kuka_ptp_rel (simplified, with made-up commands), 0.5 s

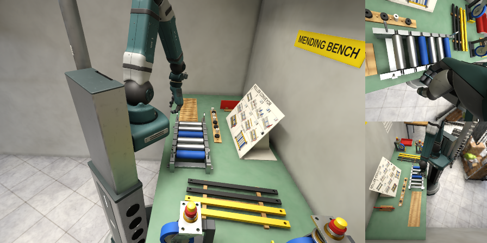R joints -18 12 140 39 116, 329 115 179, -7 55 -83, -20 -83 -53, 20, tips 15 29 124, 24 64 126, 6 64 125. Torso joints 750. Base. Camera -279 -591 654, 60 61 -52, 72 -69 2

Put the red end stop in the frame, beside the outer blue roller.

PTP_REL {A1 5.57, A2 5.60, A3 -6.97, A4 -6.83, A5 -23.32}
GRIP(20.1)
